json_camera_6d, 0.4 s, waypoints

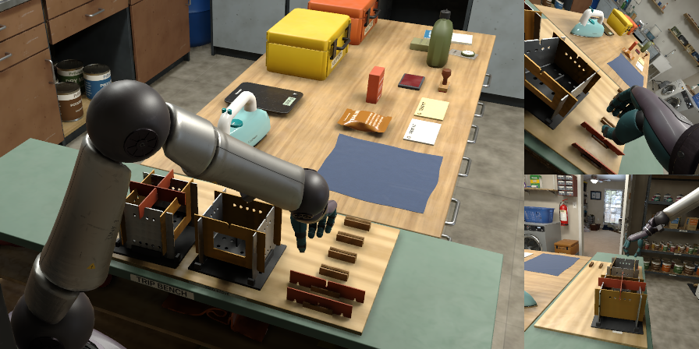R 81 124 1224, 1 79 61, 22 -60 77, 26, tips 15 26 124, 21 67 125, 4 67 125, -12 68 121, -28 70 109. Base. Camera 886, 2 -85 -53
{"arm": {"position": [0.081, 0.124, 1.224], "rotation": [-0.975, -0.130, 0.182, 0.224, -0.596, 0.771], "gripper": 0.026, "thumb": [0.015, 0.026, 0.124], "index": [0.021, 0.067, 0.125], "middle": [0.004, 0.067, 0.125], "ring": [-0.012, 0.068, 0.121], "little": [-0.028, 0.070, 0.109]}, "base": [0.000, 0.000, 0.000]}

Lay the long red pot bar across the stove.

{"arm": {"position": [0.114, 0.184, 1.250], "rotation": [-0.976, -0.125, 0.178, 0.217, -0.603, 0.768], "gripper": 0.027, "thumb": [0.015, 0.025, 0.124], "index": [0.021, 0.067, 0.125], "middle": [0.004, 0.067, 0.125], "ring": [-0.012, 0.068, 0.121], "little": [-0.027, 0.069, 0.109]}, "base": [0.000, -0.001, 0.000]}
